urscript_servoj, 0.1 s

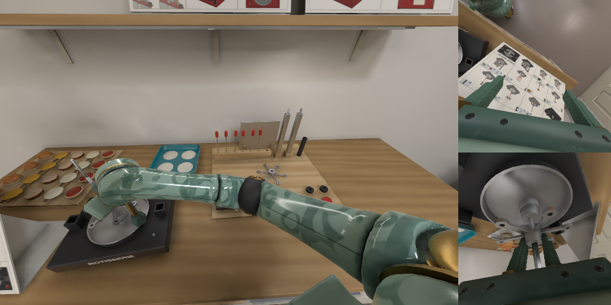R joints 63 -7 -66 84 58 -87 55, 496 190 1037, 46 49 -74, -73 68 0, 25. L joints 124 63 -95 50 149 -151 48, 450 601 1245, 0 0 -100, -1 100 0, 110. Torso joints 381. Base. Head -23 39. Camera 131 -32 1430, 72 -30 -63, -38 -92 0
servoj([1.1032, -0.1198, -1.1603, 1.4710, 1.0094, -1.5172, 0.9647]) # right
rq_move(196) # right
servoj([2.1580, 1.0987, -1.6636, 0.8721, 2.5933, -2.6269, 0.8432]) # left
rq_move(0) # left
set_torso([0.381])
set_base([0.000, 0.000, 0.0000])
set_head([-0.3936, 0.6773])

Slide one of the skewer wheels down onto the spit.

servoj([1.0695, -0.1118, -1.1821, 1.4523, 0.9638, -1.4617, 0.9410]) # right
rq_move(220) # right
servoj([2.1582, 1.0992, -1.6638, 0.8731, 2.5934, -2.6268, 0.8436]) # left
set_base([0.000, 0.000, -0.0001])
